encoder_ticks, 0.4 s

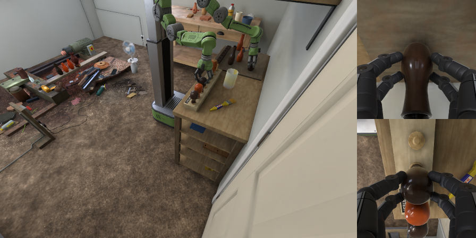R joints 23 -19 67 55 47 -130 23, 455 -354 934, 1 1 -100, 100 2 1, 32, tips 19 -22 146, 18 26 146, -18 26 146, -18 -25 147. L joints -2 41 7 34 23 -81 -66, 706 180 866, 25 -1 -97, 2 100 0, 42, tips 19 29 146, 18 -29 147, -18 -29 146, -18 29 147. Torso joints 808. Base. Camera 721 -1198 1514, -31 59 -75, 88 48 1
2310,1836,2815,2670,2585,574,2309,32,19,-22,146,18,26,146,-18,26,146,-18,-25,147,2030,2518,2133,2440,2310,1127,1293,42,19,29,146,18,-29,147,-18,-29,146,-18,29,147,808,0,0,2048

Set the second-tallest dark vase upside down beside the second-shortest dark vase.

2310,1835,2814,2672,2583,577,2307,41,19,-29,146,18,32,146,-18,32,146,-18,-31,147,2030,2521,2129,2437,2308,1134,1291,24,19,24,145,18,-21,144,-18,-19,145,-18,21,144,808,0,0,2048
